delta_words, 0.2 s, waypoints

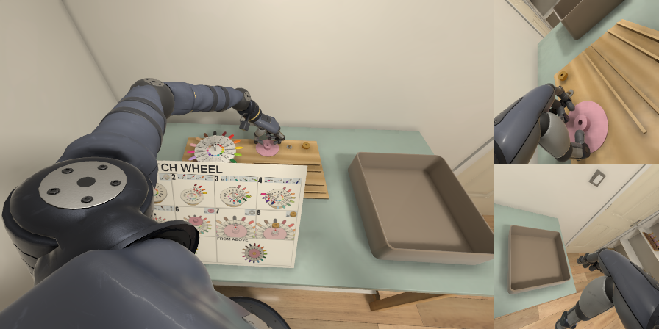R 422 229 114, 0 100 0, 68 0 74, 96, tips 15 -12 123, 21 106 124, 4 106 125, -13 107 122, -28 104 102. L 83 619 595, 1 100 0, -100 1 3, 22, tips 17 -21 106, 16 -73 108, 6 -43 74, -10 -41 66, -22 -39 59. Base. Head 43 51. Camera 646, 0 78 62, 100 0 0

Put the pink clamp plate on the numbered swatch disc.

R right 0 L down 5 cw 1 open 1t500500500i500500500m500500499r500500499l500500499 B500500500 E500500
